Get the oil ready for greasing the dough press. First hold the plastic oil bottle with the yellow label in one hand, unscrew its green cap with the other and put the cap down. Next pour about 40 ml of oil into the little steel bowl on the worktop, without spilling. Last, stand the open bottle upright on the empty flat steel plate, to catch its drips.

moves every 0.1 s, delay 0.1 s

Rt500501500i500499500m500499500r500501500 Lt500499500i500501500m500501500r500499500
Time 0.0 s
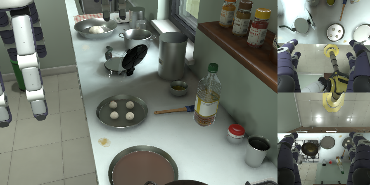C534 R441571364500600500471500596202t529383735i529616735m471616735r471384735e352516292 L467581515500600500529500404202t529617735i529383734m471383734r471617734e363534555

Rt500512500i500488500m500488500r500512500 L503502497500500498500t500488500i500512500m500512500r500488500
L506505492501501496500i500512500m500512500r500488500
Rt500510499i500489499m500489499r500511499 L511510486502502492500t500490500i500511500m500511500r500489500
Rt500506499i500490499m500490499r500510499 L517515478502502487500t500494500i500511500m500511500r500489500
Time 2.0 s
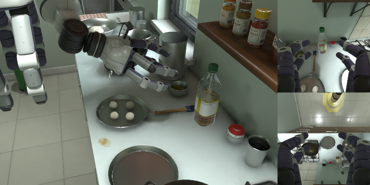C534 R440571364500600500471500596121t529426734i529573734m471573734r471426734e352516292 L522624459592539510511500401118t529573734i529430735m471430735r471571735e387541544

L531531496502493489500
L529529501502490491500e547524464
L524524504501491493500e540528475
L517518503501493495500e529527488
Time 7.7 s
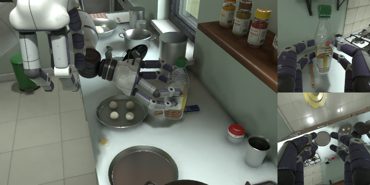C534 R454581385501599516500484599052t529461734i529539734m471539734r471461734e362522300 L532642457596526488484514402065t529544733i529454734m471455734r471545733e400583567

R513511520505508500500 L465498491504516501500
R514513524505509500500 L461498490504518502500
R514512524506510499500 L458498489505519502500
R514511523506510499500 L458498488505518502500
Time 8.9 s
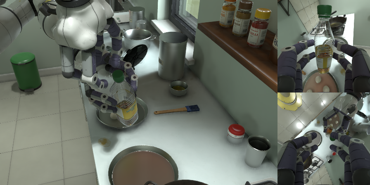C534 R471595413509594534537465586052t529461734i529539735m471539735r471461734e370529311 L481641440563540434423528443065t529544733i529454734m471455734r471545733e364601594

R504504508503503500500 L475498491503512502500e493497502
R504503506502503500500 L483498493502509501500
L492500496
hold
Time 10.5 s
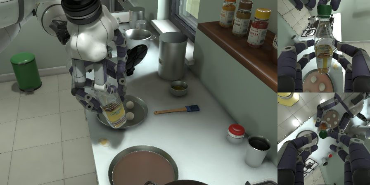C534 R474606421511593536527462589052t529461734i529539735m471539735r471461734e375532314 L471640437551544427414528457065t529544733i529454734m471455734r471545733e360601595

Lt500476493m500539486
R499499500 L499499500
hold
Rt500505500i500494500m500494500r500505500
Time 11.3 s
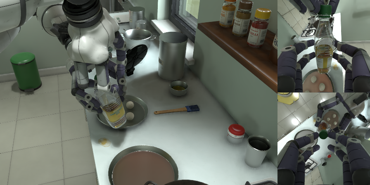C534 R475607421512592537525462589034t529469734i529529735m471529735r471470734e375533314 L471640437551544427414528457065t529544733i529454733m471455734r471545733e360601595

Rt500510496i500485494m500487495r500512495
Rt500520491i500469486m500475487r500525488
Rt500530487i500459480m500465481r500534482
Rm500475487r500525487
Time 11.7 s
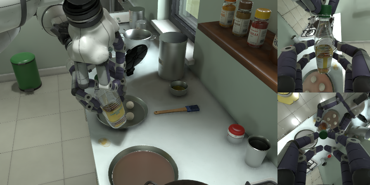C534 R475607421512592537525462589030t529471734i529527734m471510728r471489728e375533314 L471640437551544427414527456065t529544733i529454734m471455733r471545733e360601595

Rt500530488i500458481m500477489r500523489
hold
hold
hold
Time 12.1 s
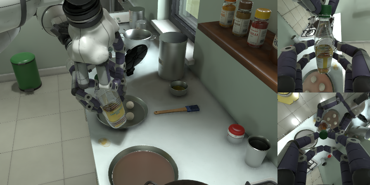C534 R475607421512592536525462589029t530472734i529527734m471509728r471490728e375533314 L471640437551544427414527456065t529544733i529454733m471455733r471545733e360601595

hold
R500497499 L500500500501500499500
hold
hold
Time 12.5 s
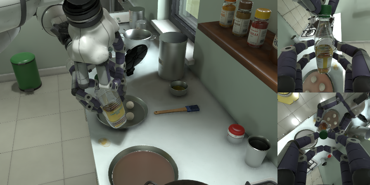C534 R475607421512592536525462589029t530472734i529527734m471509728r471490728e375533314 L471640437552544427414528456065t530544733i529454734m471455733r471545733e360601595

hold
R500498500500498500500
R500498500499496499500
R500498501499492497500
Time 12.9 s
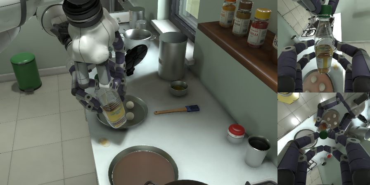C534 R475607421512592536523462589029t530472734i529527734m471509728r471490728e375533314 L471640437552544427414528456065t530544733i529454734m471455733r471545733e360601595

R500497503499489496500
R500497503499487496500
R500497503498486496500
R500497503498485495500
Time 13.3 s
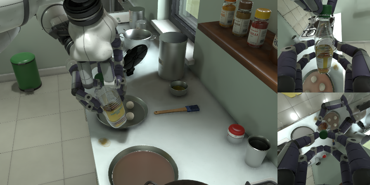C534 R475607422512592536507463593029t531472734i529527734m471509728r471490728e377534313 L471640437552544427415528456064t530545733i529455733m471456733r471546733e360601595

R499497503498485494500
R499497503499483494500
R499497504498481493500 Lm500536488
R499497504498481493500
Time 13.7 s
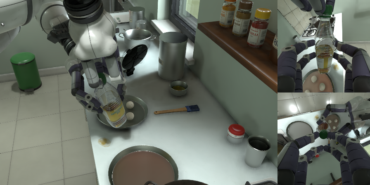C534 R475606424512592537484465592029t532472734i529527734m471509728r471490728e379536313 L471640437554544428416529455064t530545733i529456733m471457733r471546734e360601596

R498497505498480493500
R498497503498481493500
R498497503498482493500i501458481
R498498502498489496500i501458481
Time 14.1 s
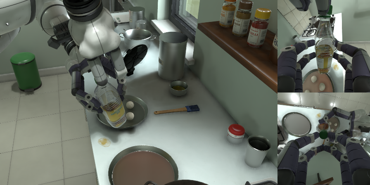C534 R474605426512592537457472586029t531472734i529527734m471509728r471490728e381538312 L471640437553544427415528455064t530545733i529455733m471457733r471546734e360601596

R499498500499496499500i502458481
Ri502458480
Ri502458480
R500498500500498500500i502458481
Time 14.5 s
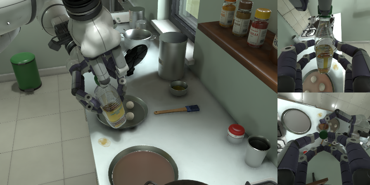C534 R474605426512592536450474583029t530472734i529527734m471509728r471490728e381539312 L471640437552544427414527456064t530545733i529455733m471457733r471546734e360601595

R498498502499489496500i502458481e501501501
R496497504497477492500i502458481
R492497506496463486500i502458480
R490497507495453482500i502458480
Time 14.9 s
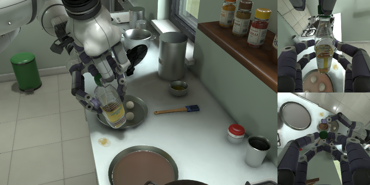C534 R472605428511592537430481569029t530472734i529527734m471509728r471490728e382540312 L471640437552544427414527456064t530545733i529455733m471457733r471546734e360601595

R488498505494449480500i502458480
R487497503494448480500i502457480e509508489
R486499501494448480500i502457480
R487500497494451481500i502457480
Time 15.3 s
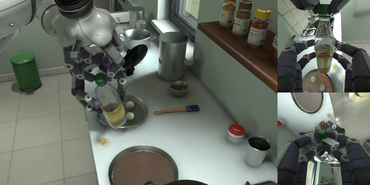C534 R467604430511592537401512500029t530472734i529527734m471509728r471490728e386543307 L471640437552544427414527456064t530545733i529455733m471457733r471546734e360601595

R488502495494450481500i502457480
R489502493494449481500i502457480
R491502491494451482500i502457480e510514485
R493503489494451482500i502457480e509514485
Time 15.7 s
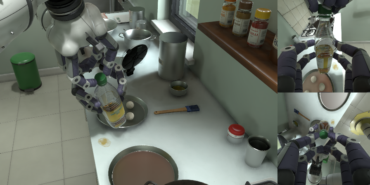C534 R462606428511592537434535433029t530473734i529527734m471509728r471490728e390549299 L471640437552544427414527456064t530545733i529455733m471457733r471546734e360601595

R495503488494451481500i502457480e511516485
R498503487494452481500i502457480e511517486
R501503488494454482500i502457480e510517489
R503503488494453482500i502457480e510517491
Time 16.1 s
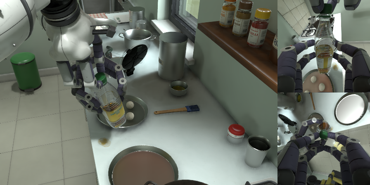C534 R460607422510593537507536407029t530472734i529527734m471509728r471490728e395555292 L471640437552544427414527456064t530545733i529455733m471457733r471546734e360601595

R505502489495456483500i502457480e510516493
R507501490495456483500i502457480e509516495
R508500491495456483500i502458480e508515497
R509499493495457483500i502458480
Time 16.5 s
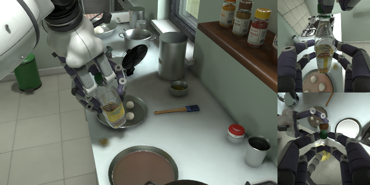C534 R463609418510593536571519432029t529472734i529527734m471509728r471490728e399563289 L471640437552544427414527456064t530545733i529455733m471457733r471546734e360601595

R510497494495457483500i502458480
R511496496495458483500i502458480
R511495498495458483500i502458480e509517506
R511494499496459483500i502458480e513525509
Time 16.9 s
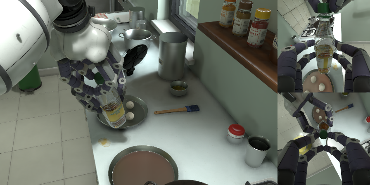C534 R467609416510593535599494489029t529472734i529527734m471509728r471490728e403569289 L471640437552544427414527456064t530545733i529455733m471457733r471546734e360601595

R509496500496464486500i502458481e510522509
R507499501496472489500i502458481e506513509
R503499502498484493500i502458481e503505505
Ri502458481
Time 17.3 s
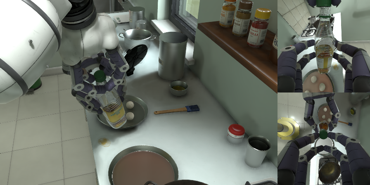C534 R471606416510593536589476538029t529472734i529527734m471509728r471490728e407577293 L471640437552544427414528456064t529545733i529455733m471457733r471546734e360601595

Ri502458481 Lt500474492i500537488r500460486
Ri502458481
R500500500500500500500i502458481
R499495498i502458481
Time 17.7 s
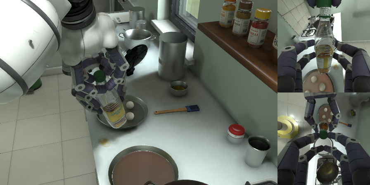C534 R471606416511593536589475539029t529472734i529527734m471509728r471490728e407578293 L471640437552544427414528457064t529545733i529455733m471456733r471546734e360601595

R498489496i502458481
R497480492499501500500i502458481
R495475489499503501500i502458481 L500499501500500500500
R494492493498510503500i502458481 L504500505498498501500
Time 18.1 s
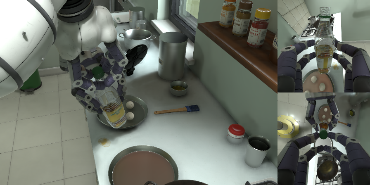C534 R470600413511593535589475538029t529472734i529527734m471509728r471490728e406576293 L471640437552544427414528457064t529545733i529455733m471456733r471546733e360601595

R494518501496518504500i502458481 L510501509497497501500
R496538508494522506500i502458481 L519502516494495502500
R496542510494523506500i502458481 L527502523492493503500
R496542510495523506500i502458481 L532502528489491503500
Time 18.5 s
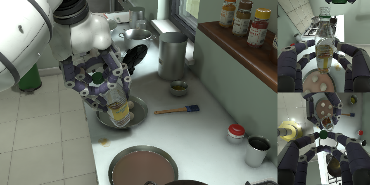C534 R468609414512595527597483515029t529472734i529527734m471509728r471490728e405573294 L477641442555541427416523450064t529545733i529455733m471456733r471546733e359605597

R495542508495523506500i502458481e503505515 L537502532488489504500
R496542509495522507500i502458481e503506518 L539504533487488504500
R496542509495522507500i502458481e503506520 L540503533487488504500
R497541508495522506500i502458481 L538503533488488504500
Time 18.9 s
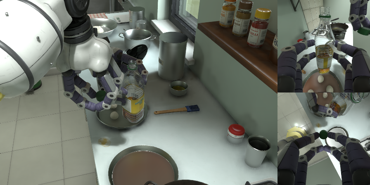C534 R466627417511598515598493480029t529472734i529527734m471509728r471490728e406576301 L493642455563531429424506435064t529545733i529455733m471456733r471546733e357615599

R496542508495522505500i502458481 L538502534488487504500
R496544508495521505500i502458481 L538503533488487504500
R497544508496519505500i502458481 L536502531489489504500
R497543507497517504500i502458481 L531501528490490503500
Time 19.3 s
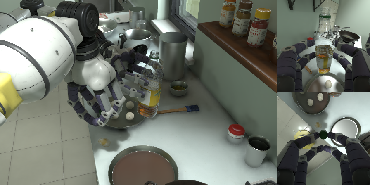C534 R464646420505600505587498450029t529472734i529527734m471509728r471490728e408580310 L510643469573523435436488424064t529545733i529455733m471456733r471546733e358616598

R498541505497514503500i502458481 L526500525492491502500
R498540504498511503500i502458481 L521500522493492502500
R499544503499507502500i502458481 L516498517494494502500
R499547501499504501500i502458481 L512498511496495501500
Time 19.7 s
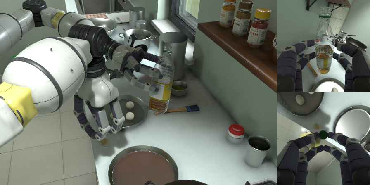C534 R463664422500600500575500434029t529472734i529527734m471509728r471490728e410588316 L521644479579518441445476420064t529545733i529455733m471456733r471546733e360617598

R499546500i502458481 L505498505498497500500
R500539500i502458481 L501499503
R500527500501500499500i502458481e503511495
R500516500i502458481e502505498
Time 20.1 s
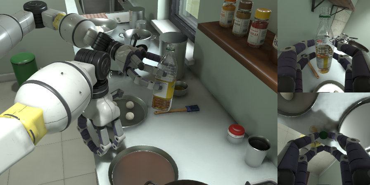C534 R463682422499600499573500432029t529472734i529527734m471509728r471490728e413598316 L524644481580517443448474419064t529545733i529455733m471456733r471546733e361619598

Ri502458481e501502497
R500501500i502458481
Ri502458481
Ri502458481
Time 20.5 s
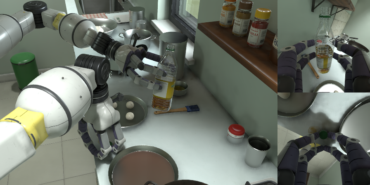C534 R463685422500600500573499432029t529472734i529527734m471509728r471490728e413599316 L524644481581517443448474419064t529545733i529455733m471456733r471546733e361619598

Ri502458481
R500502500i502458481 L500499500499500501500
R500504500i502458481
R500505500i502458481
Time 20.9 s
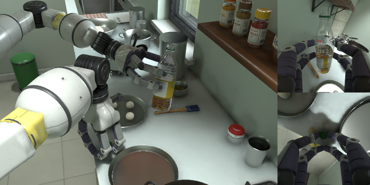C534 R463686422500600500573500432029t529472734i529527734m471509728r471490728e413599315 L524644481580517443448473419064t529545733i529455733m471456733r471546733e361619598

R499505500i502458481 L500500500500500500500
R499505500i502458481
R500498500i502458481
Ri502458481
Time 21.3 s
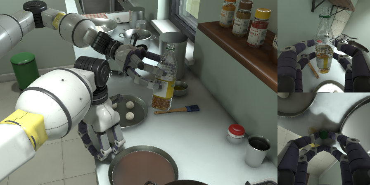C534 R463687422501600500573499432029t529472734i529527734m471509728r471490728e413600315 L523644481580517443448473419064t529545733i529455733m471456733r471546733e361619598

Ri502458481 L500500500
Ri502458481
Ri502458481
Ri502458481
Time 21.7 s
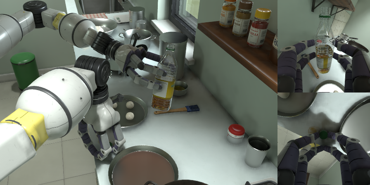C534 R463686422500600500573500432029t529472734i529527734m471509728r471490728e413600315 L524644481580517443448473419064t529545733i529455733m471456733r471546733e361619598

R500498500i502458481
Ri502458481
Ri502458481
Ri502458481
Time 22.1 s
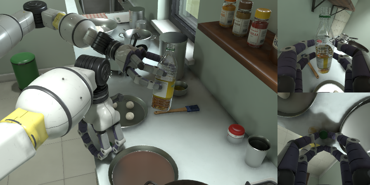C534 R463686422500600500573500432029t529472734i529527734m471509728r471490728e413599315 L524644481580517443448473419064t529545733i529455733m471456733r471546733e361619598

Rt500528488i502460481m500478489r500521489
R500502500t500514495i501480493m500489495r500511495
Rt500499500i500500501m500501500r500499500
Rt500498500i500502500m500503500r500497500
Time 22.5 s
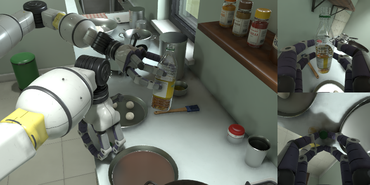C534 R463686422500600500573500432030t529472734i529527734m471509728r471489728e413600316 L524644481580517443448473419064t529545733i529455733m471456733r471546733e361619598

Rt500496500i500504500m500505500r500495500
Rt500490500i500510500m500518503r500483503
Rt500489500i500510500m500521505r500480505
Rt500496500i500506500m500519505r500482505
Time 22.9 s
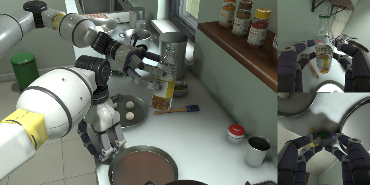C534 R463686422500600500573500432045t529463734i529534735m471521730r471478730e413600316 L524644481580517443448473419064t529545733i529455733m471456733r471546733e361619598

Rm500512503r500489503
Rm500506502r500494502
hold
hold
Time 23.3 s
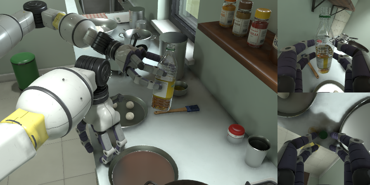C534 R463686422500600500573500432050t529462734i529538735m471537734r471463734e413600316 L524644481580517443448473419064t529545733i529455733m471456733r471546733e361619598

Rm500501500
hold
hold
R499501500
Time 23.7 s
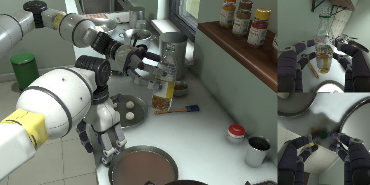C534 R463686422500600500573500432050t529462734i529538735m471538734r471463735e413600316 L524644481580517443448473419064t529545733i529455733m471456733r471546733e361619598

hold
hold
R500499500
R500495500 L500499500498498502500
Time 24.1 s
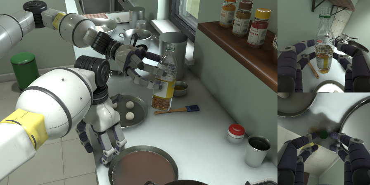C534 R463686422500600500573499432050t529462734i529538735m471538734r471463735e413600315 L524644481580517443448473419064t529545733i529455733m471456733r471546733e361619598

R500488500 L500499500496496504500
R500474500 L500498500494493507500
R499462499 L500498501492490509500
R498453495 L501499502491488510500
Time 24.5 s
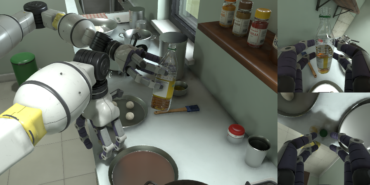C534 R463679422500600500573500432050t529462734i529538735m471538734r471463735e413597316 L524644481583520448457464417064t529545733i529455733m471456733r471546733e361620598

R496450489 L501501502491488510500
R493454479 L501502502491489511500
R488461469 L501505502491489512500
R484470461 L502505501492489512500
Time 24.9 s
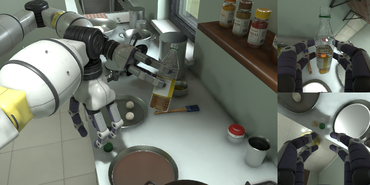C534 R461659416501600500573499432050t529462734i529538735m471538734r471463735e410587311 L525645483587527460479448418064t529545733i529455733m471456733r471546733e364618597

R483474456 L503507501492490513500
R482479453 L503508502492490514500
R481480453e491488455 L503508503493490515500
R481480453499500503500e489488457 L503508502493491515500e515478491
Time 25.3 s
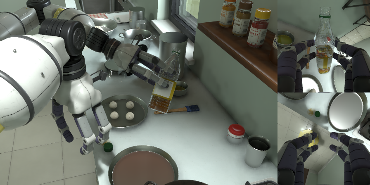C534 R454648398502600501573499432050t529462734i529538735m471538734r471463735e408580291 L526649485586540469502436423064t529545733i529455733m471456733r471546733e369613594

R481480453e488490458 L503509502493492515500
R484482457e489494464 L503510503494492515500
R486485463e489495469 L503512504494492516500
R489489473 L503511503494493515500
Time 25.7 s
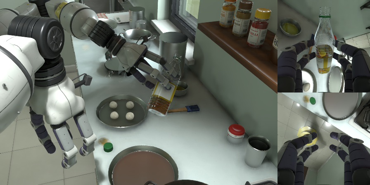C534 R446640379502600501573499432050t529462734i529538735m471538734r471463735e402576272 L526655486579555474525431432064t529545733i529455733m471456733r471546733e374605591

R493493482 L503510503494493515500
R497498492 L503510503495494514500
L503510503495496513500
R500501500 L502509502496496511500
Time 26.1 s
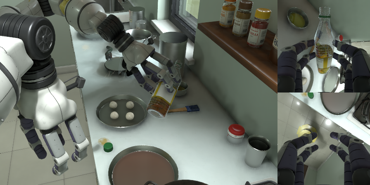C534 R444637372501600501573500432050t529462734i529538735m471538734r471463735e400574264 L527660487568569475546433441064t529545733i529455733m471456733r471546733e380599586

L502507502496497509500
L502507502496497509500
L502508502495498508500
L501508502494499506500i500537489m500536489r500460486
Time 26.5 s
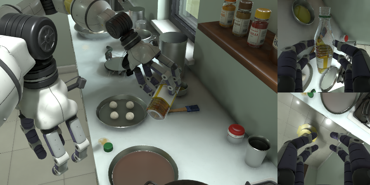C534 R444637373500600500573500432050t529462734i529538735m471538734r471463735e400574265 L528665488559576473557437447064t529545733i529455733m471456733r471546733e385595583

L500508503494499505500
L500507502493499504500
L501506501493500504500
L500506501494500503500e499501501
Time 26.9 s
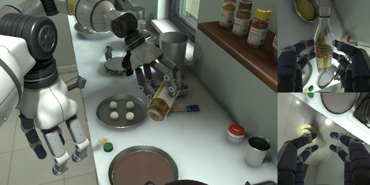C534 R444637373500600500573500432050t529462734i529538735m471538734r471463735e400574265 L528668488554578467562437454064t529544733i529454733m471455733r471545733e386597583

L500504502495500502500e499498500
L500501501497500501500
Lt500471491i500543486m500542486r500458486
hold
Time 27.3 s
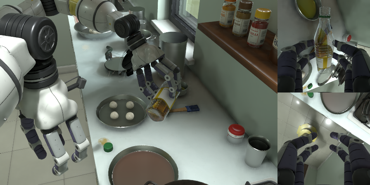C534 R444637373500600500573500432050t529462734i529538735m471538734r471463735e400575265 L528670489551577462564436457064t529544733i529454733m471455733r471545733e385597583

hold
hold
hold
L500499500499500501500
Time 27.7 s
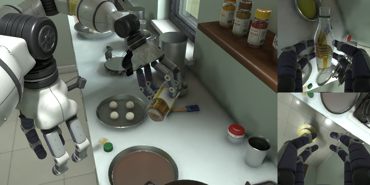C534 R444637373500600500573500432050t529462734i529538735m471538734r471463735e400574265 L528670489552577463564436457064t529544733i529454733m471455733r471545733e385597583

hold
L499499500
hold
hold
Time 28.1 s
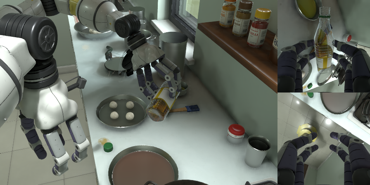C534 R444637372500600500573500432050t529462734i529538735m471538734r471463735e400574265 L528670489551577462564437457064t529544733i529454733m471455733r471545733e385597583

hold
L500499500
hold
hold
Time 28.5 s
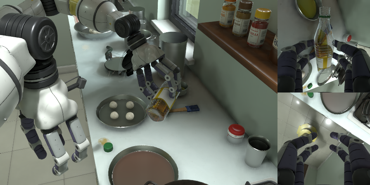C534 R444637373500600500573500432050t529462734i529538735m471538734r471463735e400574265 L528670489551577462564437457064t529544733i529454733m471455733r471545733e385597583

hold
hold
hold
hold
